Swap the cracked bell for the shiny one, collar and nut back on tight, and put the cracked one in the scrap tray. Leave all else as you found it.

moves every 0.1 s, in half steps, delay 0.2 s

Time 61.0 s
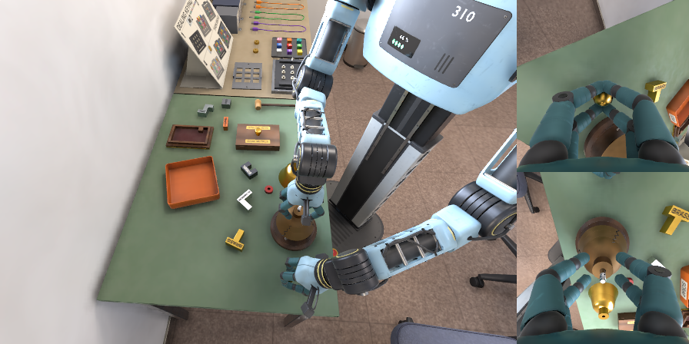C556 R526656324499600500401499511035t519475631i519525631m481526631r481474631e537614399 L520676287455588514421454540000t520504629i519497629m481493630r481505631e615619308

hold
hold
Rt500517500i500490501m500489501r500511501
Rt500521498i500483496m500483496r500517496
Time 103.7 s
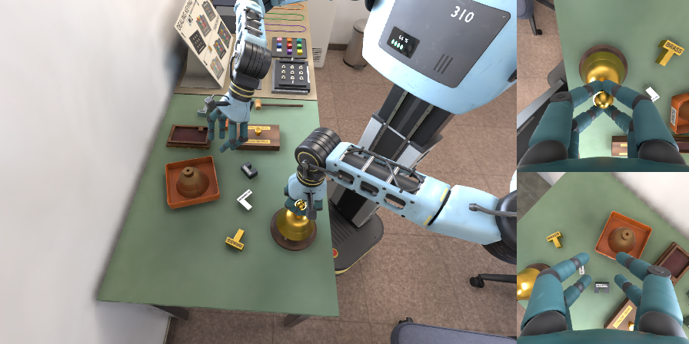C556 R475632364463588470437500578035t519474631i519525631m481525631r481475631e499579457 L527649325500600500400500504000t520506630i519492631m481494630r481508630e589580282

L500500500499476502500t499510502i500490501m500488502r500509501
L502500501499456502500t499507501m500492501r500507501
L503498499500420500500t500502501i500498501m500497501r500503501
L504498500500386500500t500499500
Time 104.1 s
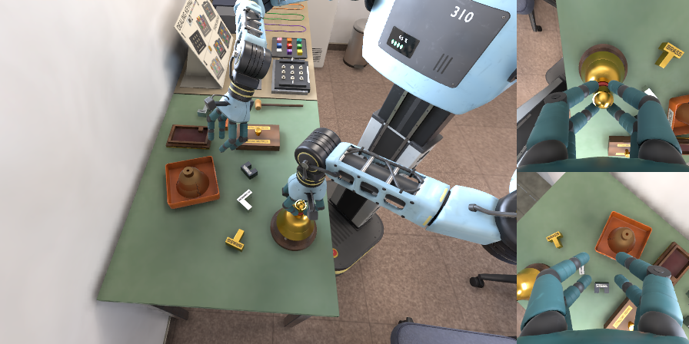C556 R475632364463588470437500578035t519474631i519525631m481525631r481475631e499579457 L526649325500600500400500492018t518518631i519483631m481483631r481516631e589580282

L504500500500364500500i500501500m500501500r500499500e504518506
L502500501500354500500r500499500
L502500501500350500500
L502498501500348500500
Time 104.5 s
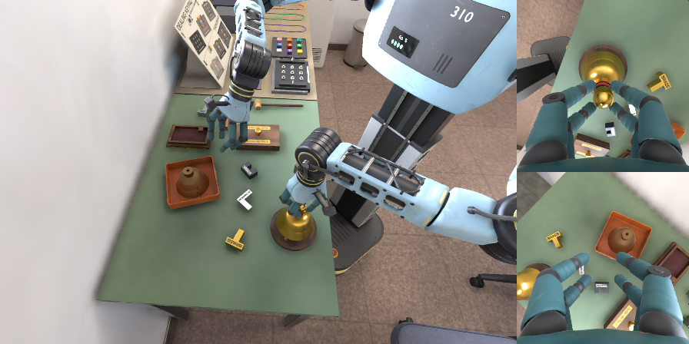C556 R475632364463588470437500578035t519474631i519525631m481525631r481475631e499579457 L527649325500600500421500439018t518517631i519483631m481483632r481517631e590583283

L503498499500348500500
L503498499500348500500
L503500499500348500500
L503500499500348500500e508526511
